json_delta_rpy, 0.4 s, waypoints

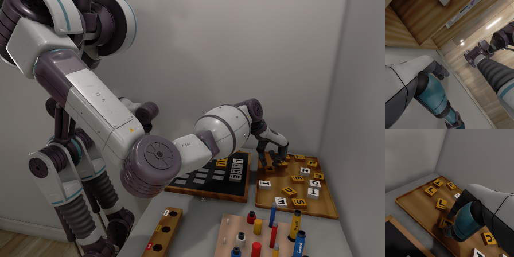R 690 143 866, -2 11 -99, 97 24 0, 8, tips 21 38 153, 23 78 155, 9 54 93. L 62 233 768, -77 10 -63, -63 -2 78, 119, tips 21 14 152, 30 -130 154, 6 -130 154. Base. Camera 603 -848 1374, -20 91 -36, 98 22 1

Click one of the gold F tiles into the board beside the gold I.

{"right": {"position": {"x": 1.5, "y": 1.9, "z": -10.3}, "rotation": {"roll": 0.0, "pitch": -0.1, "yaw": 0.0}, "grip": 0.07, "thumb": {"thumb_x": 0.2, "thumb_y": -0.8, "thumb_z": 0.2}, "index": {"index_x": -0.4, "index_y": 0.2, "index_z": 0.3}, "middle": {"middle_x": 0.0, "middle_y": 0.1, "middle_z": -0.5}}, "left": {"position": {"x": -0.1, "y": 0.0, "z": 0.0}, "thumb": {"thumb_x": 0.0, "thumb_y": -0.1, "thumb_z": 0.0}, "middle": {"middle_x": 0.0, "middle_y": 0.1, "middle_z": 0.0}}}
